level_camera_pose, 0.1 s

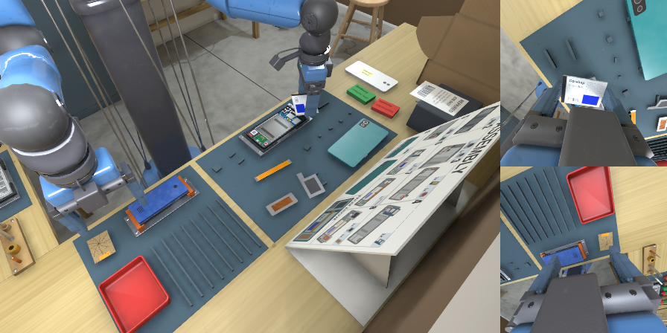R -260 445 244, 0 100 0, -84 0 -55, 94. L 126 521 604, 0 100 0, 8 0 -100, 79. Base. Camera 581, -4 80 60, 100 4 0
R435611311500600500416500445094 L532630401500600500508500400079 B500500500

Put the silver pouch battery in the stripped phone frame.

L526630397500600500483500401077
